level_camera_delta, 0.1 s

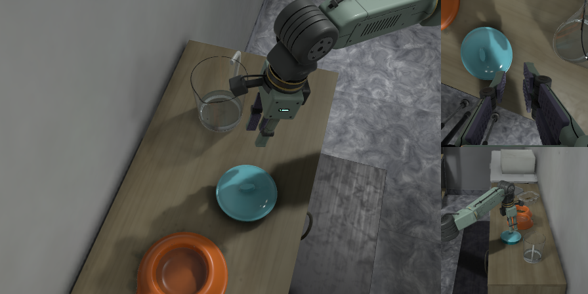R 61 693 432, -20 98 -6, -10 4 99, 25. Camera 830, -2 87 50, 100 2 0

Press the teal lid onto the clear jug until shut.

R487513460504488488500
